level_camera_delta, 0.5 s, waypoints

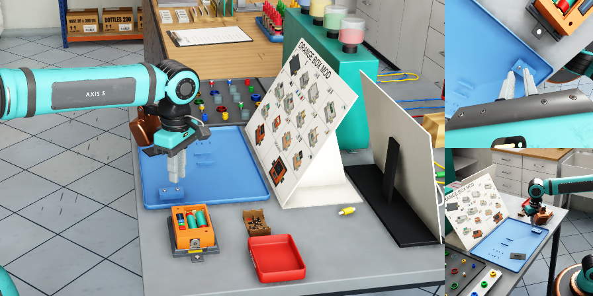R -97 697 1244, -1 100 0, -49 0 -87, 18. Camera 756, 0 45 89, 100 -1 0

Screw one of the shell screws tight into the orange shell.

R500528499
